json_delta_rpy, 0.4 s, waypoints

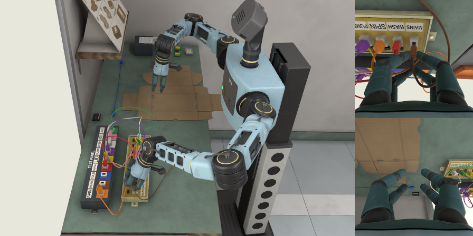R 377 -232 183, 15 -1 -99, 10 99 0, 28, tips 18 -22 131, 19 22 131, -19 22 131, -19 -22 131. L 520 235 75, 41 -8 -91, 11 99 -4, 5, tips 18 9 129, 19 -12 130, -19 -5 128, -19 5 128. Base. Camera 503 1174 1173, -12 -76 -64, -99 13 4

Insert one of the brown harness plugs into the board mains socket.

{"right": {"position": {"x": -0.1, "y": -0.1, "z": 0.0}, "thumb": {"thumb_x": 0.0, "thumb_y": -0.4, "thumb_z": -0.1}, "index": {"index_x": 0.0, "index_y": 0.6, "index_z": 0.0}, "middle": {"middle_x": 0.0, "middle_y": -0.4, "middle_z": 0.1}, "ring": {"ring_x": 0.0, "ring_y": 0.4, "ring_z": -0.1}}, "left": {"position": {"x": -0.3, "y": 0.4, "z": -15.1}, "rotation": {"roll": -0.2, "pitch": 0.0, "yaw": -0.2}, "grip": 0.00, "thumb": {"thumb_x": 0.1, "thumb_y": -29.4, "thumb_z": -19.6}, "index": {"index_x": 0.0, "index_y": 44.0, "index_z": -37.0}, "middle": {"middle_x": 0.0, "middle_y": 34.8, "middle_z": -30.9}, "ring": {"ring_x": 0.0, "ring_y": -34.7, "ring_z": -30.9}}, "base": {"forward": 0.0, "left": -0.1, "turn_left": 0.0}}
